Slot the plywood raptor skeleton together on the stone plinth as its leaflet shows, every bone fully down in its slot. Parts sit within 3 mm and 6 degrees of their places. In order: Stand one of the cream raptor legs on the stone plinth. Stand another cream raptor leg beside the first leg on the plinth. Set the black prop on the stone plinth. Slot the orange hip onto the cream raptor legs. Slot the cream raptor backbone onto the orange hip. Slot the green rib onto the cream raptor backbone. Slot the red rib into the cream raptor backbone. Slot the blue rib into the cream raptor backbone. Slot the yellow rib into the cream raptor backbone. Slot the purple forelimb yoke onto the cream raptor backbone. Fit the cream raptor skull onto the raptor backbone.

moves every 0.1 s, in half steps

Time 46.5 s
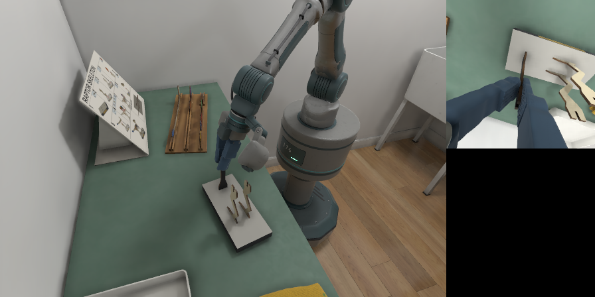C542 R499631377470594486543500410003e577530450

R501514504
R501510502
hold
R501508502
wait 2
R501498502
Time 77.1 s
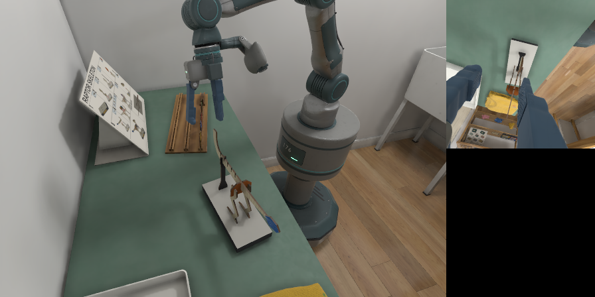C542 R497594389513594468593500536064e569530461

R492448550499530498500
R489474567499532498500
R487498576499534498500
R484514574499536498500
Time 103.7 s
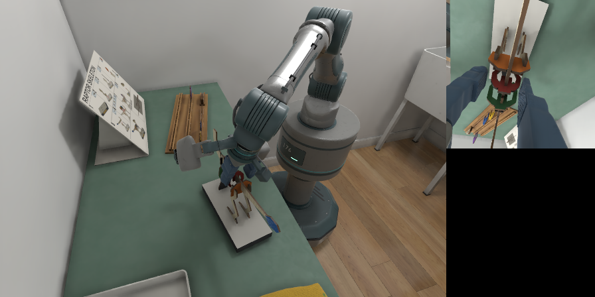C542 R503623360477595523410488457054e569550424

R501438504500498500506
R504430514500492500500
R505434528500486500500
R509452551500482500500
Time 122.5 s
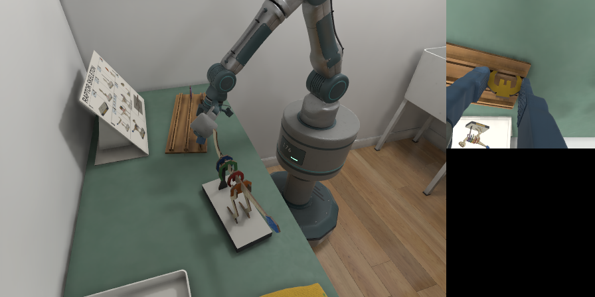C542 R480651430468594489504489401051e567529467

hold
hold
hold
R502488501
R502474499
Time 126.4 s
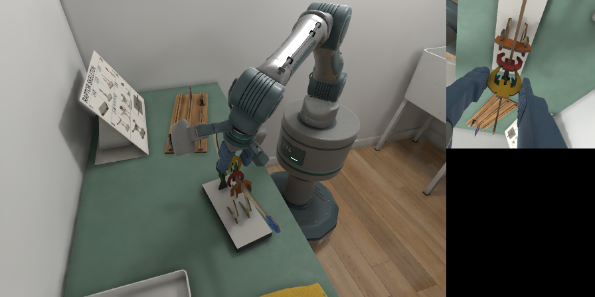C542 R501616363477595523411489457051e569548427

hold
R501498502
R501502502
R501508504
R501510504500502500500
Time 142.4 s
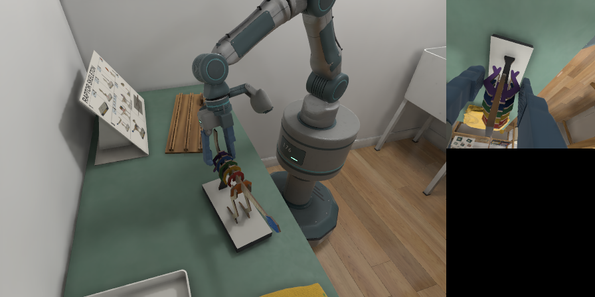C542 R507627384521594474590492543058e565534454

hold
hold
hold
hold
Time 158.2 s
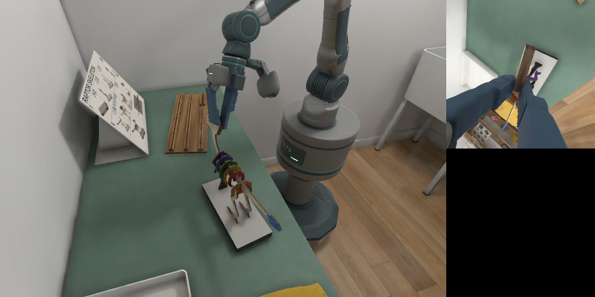C542 R499603389480588456583539540011e587522470

R498498501507500486500
R498498499512500474500
R495498497516500467500
R496498499516500467500
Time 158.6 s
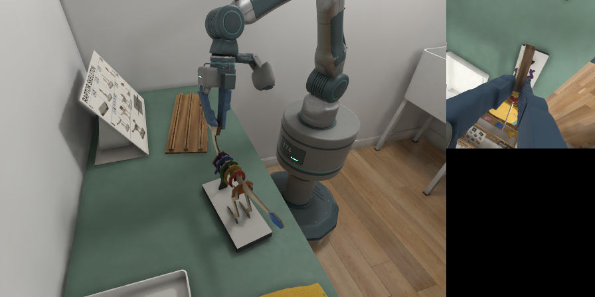C542 R498603388497594465588519543011e579525465

R498498501515500469500
R502498499512500474500
R502500499509500481500
R504502501505500486500
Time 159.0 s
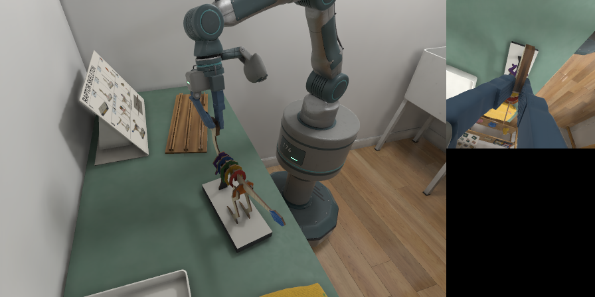C542 R498603388512595472590501543011e568531459

R504502501
hold
hold
R502494501
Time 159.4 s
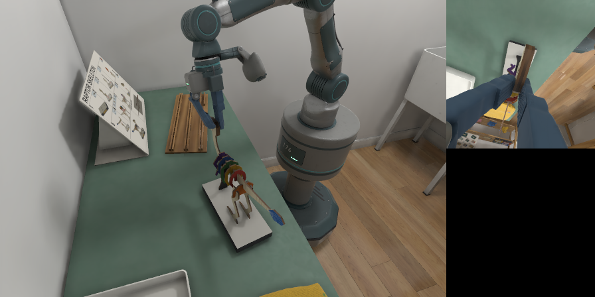C542 R498603388515595473590498543011e567532458

R502488501
R504486501496500509500
R504490501492500519500
R509494504488500526500
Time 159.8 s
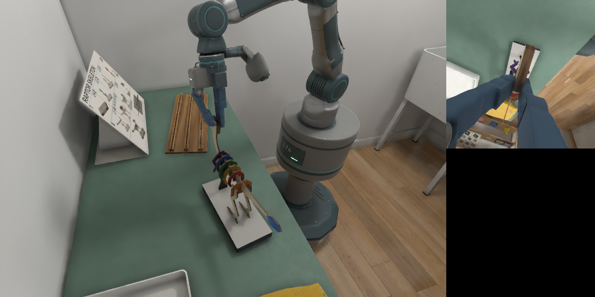C542 R498601388507595469590508543011e571529460

R507498504487500528500
R507498504485500529500
R507496504487500528500
R507496504490500523500
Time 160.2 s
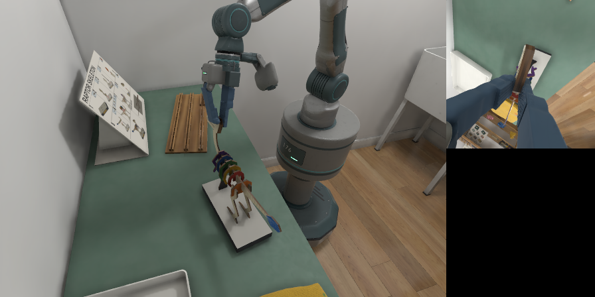C542 R500601389487591460586530542011e582524468

R505496503492500519500
R502498501495500512500
R503498503496500507500
hold
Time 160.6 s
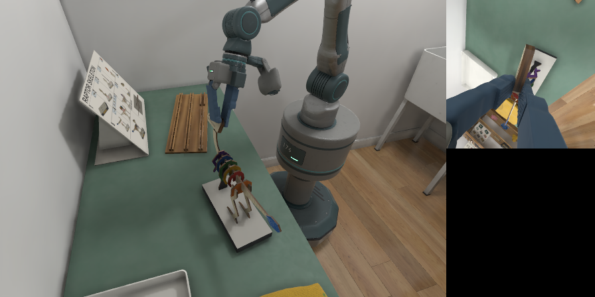C542 R500601389480588456583539540011e588522471

hold
hold
R502502499501500502500
R502508499
hold
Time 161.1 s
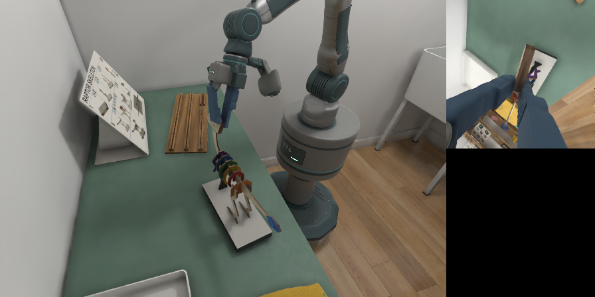C542 R500602389480588457583539540011e588522471

R501502502
R501500502
R500500500
R500500500
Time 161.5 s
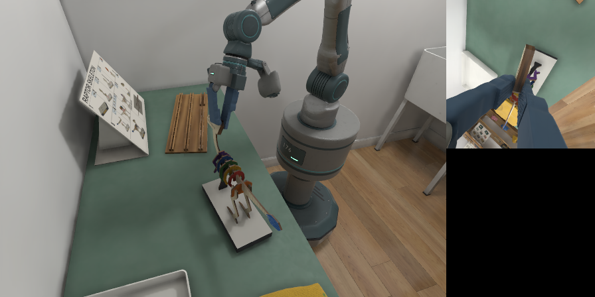C542 R500603389479588457583539540011e587522471

R498498501
R498498501
R498498499501500498500
R498498499507500486500
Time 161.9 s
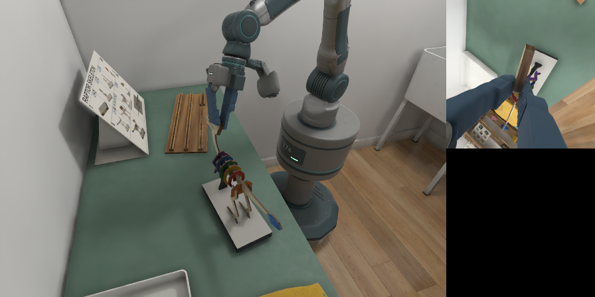C542 R499603389480588457583539540011e587522470

R498498499512500474500
R496498499516500467500
R498498499516500465500
R498498501515500469500
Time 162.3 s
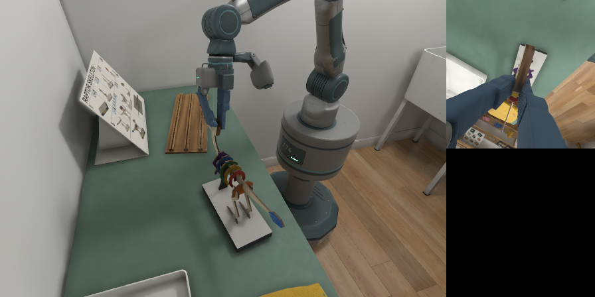C542 R498603388500594466589515543011e575527463

R500500500512500474500
R502502499508500481500
R504502499505500488500
R504502501
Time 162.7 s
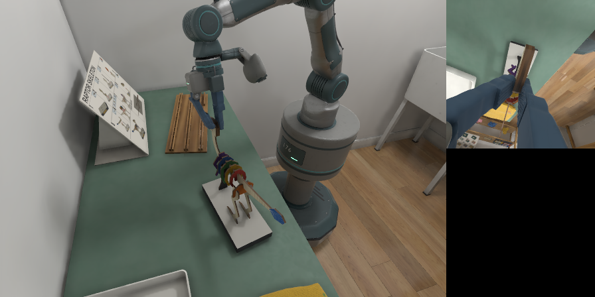C542 R498603388514595473590499543011e567531458

hold
R502502501499500498500
hold
hold
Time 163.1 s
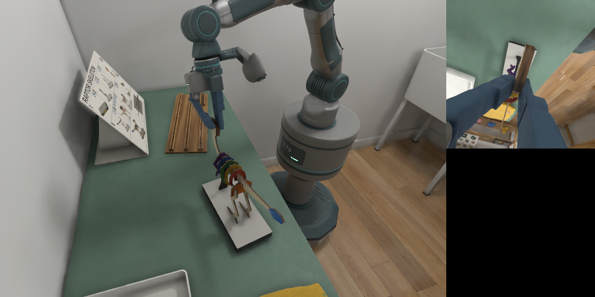C542 R498603388515595473590498543011e567532458

R504500499
R504498499
R504492499
R502488501
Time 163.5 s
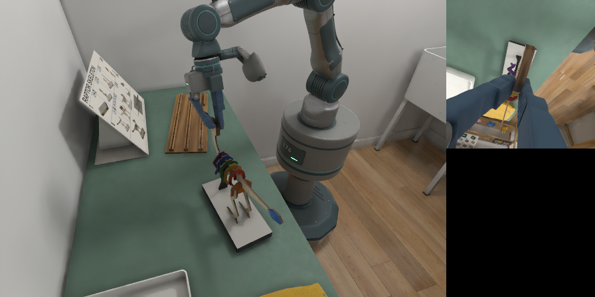C542 R498603388515595473590498543011e567532458

R504486501496500509500
R505488503492500517500
R509492504488500524500
R507496504485500529500
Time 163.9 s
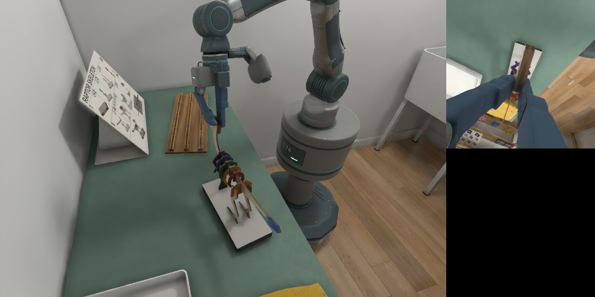C542 R499601388503594467589513543011e573528462

R507496504485500531500
R507496504487500530500
R507498502490500525500
R505498503491500519500
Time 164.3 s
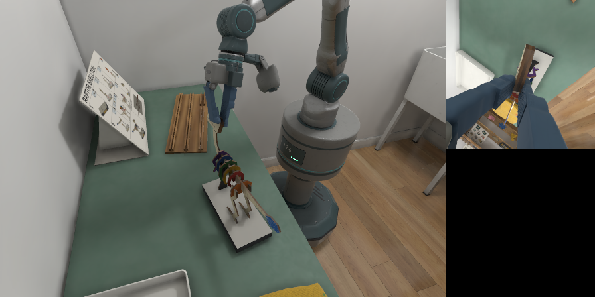C542 R500601389484590459584534541011e585523469

R503498503493500512500
R503496503496500507500
hold
hold
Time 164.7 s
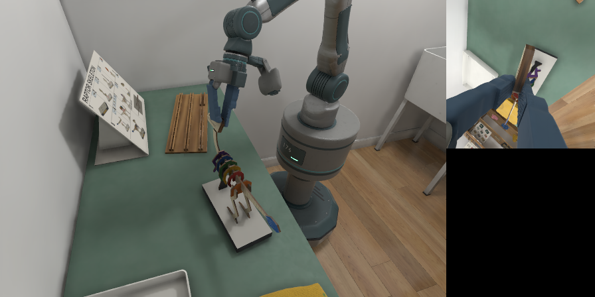C542 R500601389480588456583539540011e588522471

hold
R501504502
R501508502
R501506502
R501502502
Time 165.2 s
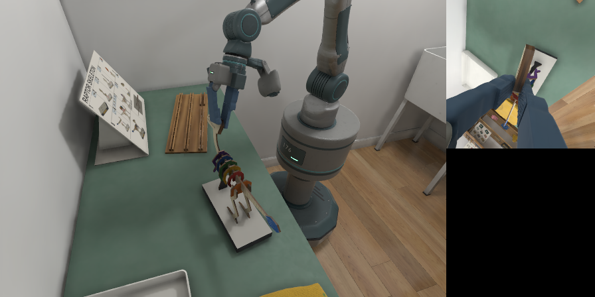C542 R500603389480588456583539540011e588522471

hold
R500500500
hold
R498498501
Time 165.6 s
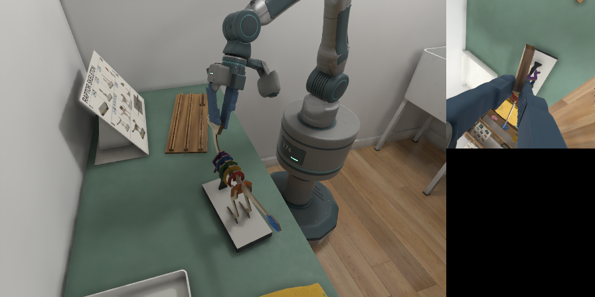C542 R500603389480588456583539540011e587522471

R498498501
R498500499501500498500
R498498499507500486500
R498496499512500474500
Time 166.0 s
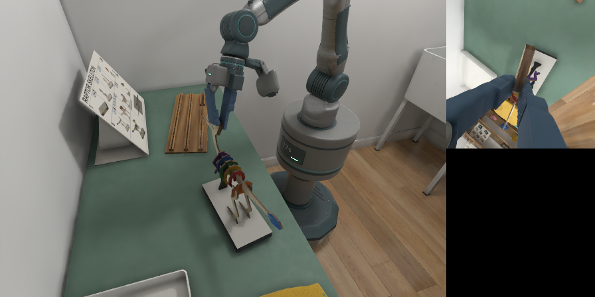C542 R499603389482588457584537541011e585523469

R496498499516500467500
R498498499516500467500
R498498501515500469500
R500500500512500474500
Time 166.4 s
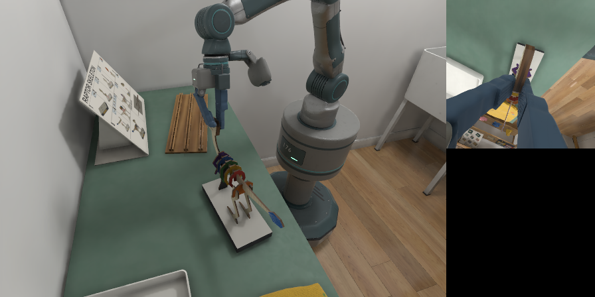C542 R498603388505595469590509543011e572528461

R502502499509500481500
R504502501505500488500
hold
hold
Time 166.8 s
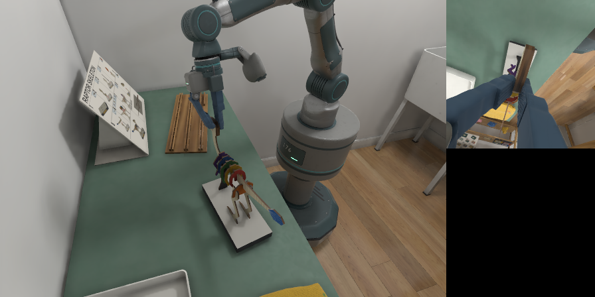C542 R498603388514595473590499543011e567532458

hold
hold
R502494499
R502486501
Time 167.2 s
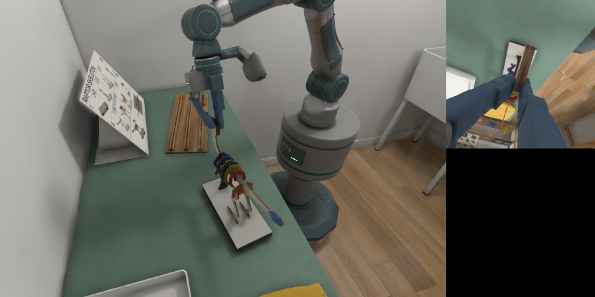C542 R498603388514595473590499543011e567532458

R505486503496500507500
R507490504492500517500
R514492505488500526500
R514494505487500528500
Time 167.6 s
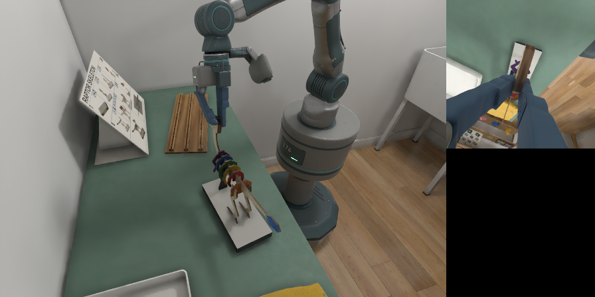C542 R499601389504595468590510543011e574527462

R514496507487500530500
R512498507487500528500
R510498508488500524500
R508498506491500519500
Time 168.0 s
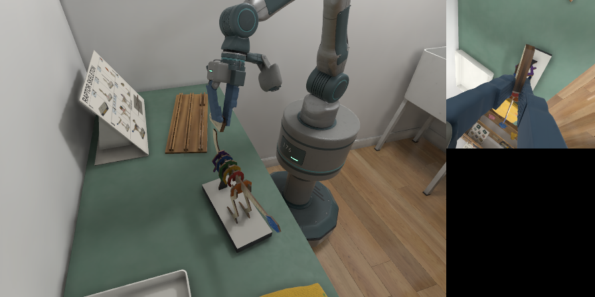C542 R502601390484589458585534541011e586522470

R505498505495500512500
R505498503498500507500
hold
hold
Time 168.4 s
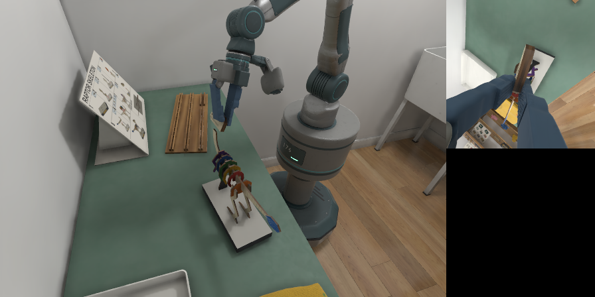C542 R502601390480588457583539540011e590521472

hold
R498500499
R493502496
R491504496
R493504498
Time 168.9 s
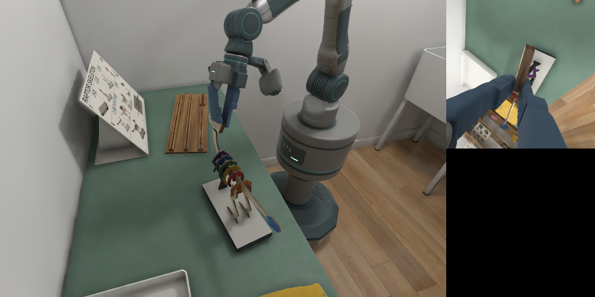C542 R501602389480588457583538540011e588522471

R498500501499500502500
R498498501
hold
R498498499
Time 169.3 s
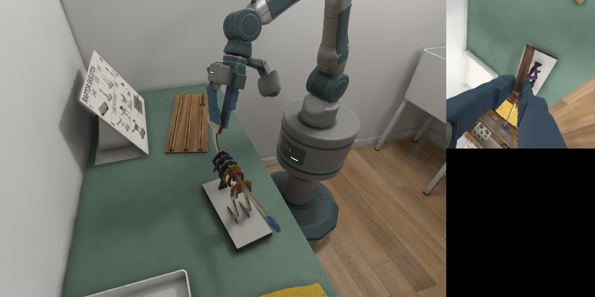C542 R500602389479587456583540540011e588522471

hold
R498498501
R498498501
hold
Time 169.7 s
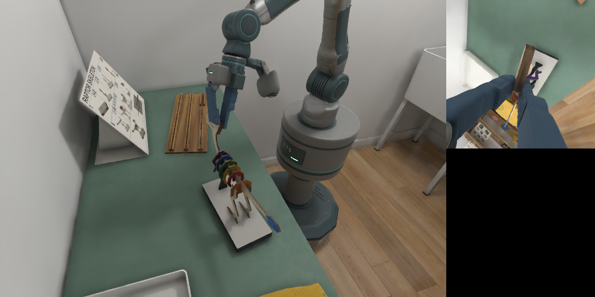C542 R499603389479588456583539540011e587522470

R500498500
hold
hold
hold
R501498502501500496500
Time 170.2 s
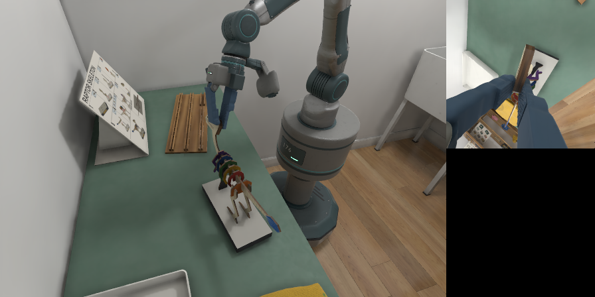C542 R499603389480588456583539540011e587522470

R501496502504500491500
R500496500505500488500
R500498500507500486500
R498498501509500481500
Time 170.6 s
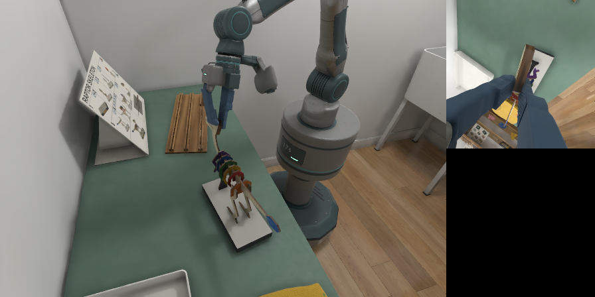C542 R499602389488591460586529542011e583523468

R498496501511500479500
R498498499511500479500
R499498498509500479500
R500498500508500481500
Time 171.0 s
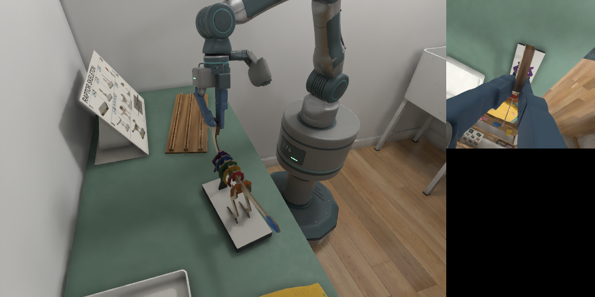C542 R498602388503594467589512543011e574527463

R500498500508500483500
R500500500507500486500
R500502500507500488500
R502502501504500491500
